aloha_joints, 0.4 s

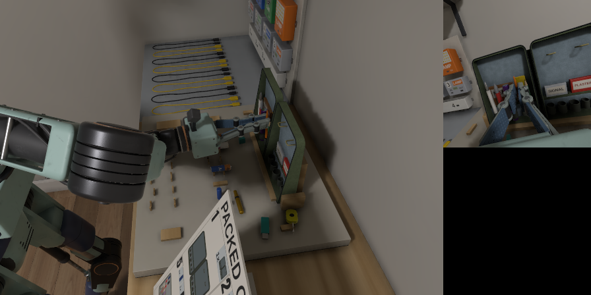R joints 33 86 47 124 -24 -91 127, 620 130 118, 99 12 2, 12 -99 0, 7. Torso joints 408. Base. Camera 449 -481 618, 8 73 -68, 99 -15 -4
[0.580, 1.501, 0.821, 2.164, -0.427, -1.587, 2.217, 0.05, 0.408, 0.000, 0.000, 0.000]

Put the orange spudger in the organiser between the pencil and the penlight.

[0.578, 1.508, 0.816, 2.158, -0.420, -1.578, 2.214, 0.00, 0.408, 0.000, 0.000, 0.000]
